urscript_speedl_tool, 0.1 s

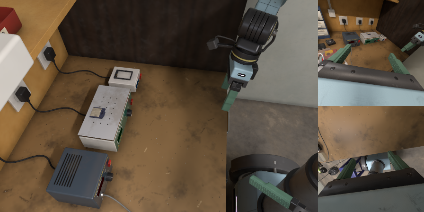R 184 549 455, -19 96 -19, 19 23 95, 94. L 131 456 124, -66 25 70, 73 1 69, 110. Camera 704, -1 80 61, 100 2 0

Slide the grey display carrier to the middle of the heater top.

speedl(in_tool([0.064, -0.134, 0.198, 0.19, 0.25, 0.16]), a=5) # right
rq_move(44) # right
speedl(in_tool([0.003, 0.011, 0.015, 0.00, 0.00, 0.00]), a=5) # left
rq_move(0) # left
